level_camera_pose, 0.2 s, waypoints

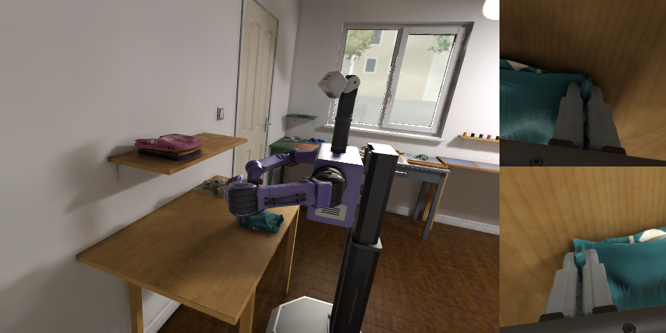R 51 615 1262, 0 99 -15, 95 -4 -31, 8. L 9 614 1132, 14 95 28, -95 5 31, 8. Base. Camera 638, 2 29 96, 100 -7 0
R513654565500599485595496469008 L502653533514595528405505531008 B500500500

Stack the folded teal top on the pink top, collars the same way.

R514647565493599488595503469004 L503647533508595530405498531006
